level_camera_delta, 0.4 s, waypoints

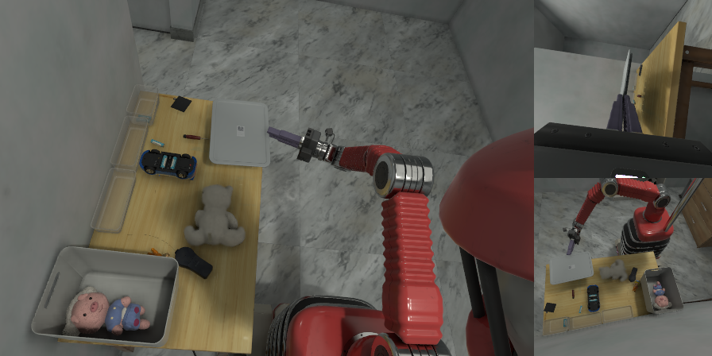R 162 936 769, -95 1 32, 0 100 0, 4. Camera 1043, 13 84 52, 99 -16 0

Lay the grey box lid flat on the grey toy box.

R487490485500495501496
